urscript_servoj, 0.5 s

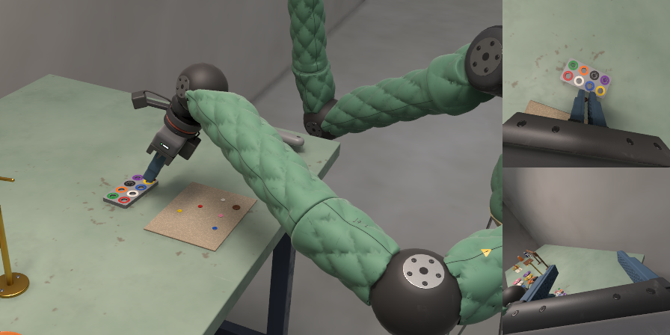R joints 20 50 48 128 -121 88 16, 540 -686 367, 98 -9 -18, -12 -98 -16, 110. L joints 80 -2 -75 82 -121 82 41, 787 -363 49, 35 -30 -89, -65 -76 0, 8. Torso joints 473. Camera 1101 671 683, -39 -78 -50, -90 42 5
servoj([0.3481, 0.8783, 0.8310, 2.2307, -2.1146, 1.5413, 0.2789]) # right
rq_move(0) # right
servoj([1.3897, -0.0419, -1.3165, 1.4376, -2.1117, 1.4278, 0.7141]) # left
rq_move(237) # left
set_torso([0.473])

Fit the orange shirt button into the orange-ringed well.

servoj([0.3487, 0.8790, 0.8316, 2.2324, -2.1140, 1.5421, 0.2799]) # right
servoj([1.3913, -0.1127, -1.3284, 1.2514, -2.1341, 1.3409, 0.6406]) # left
rq_move(236) # left
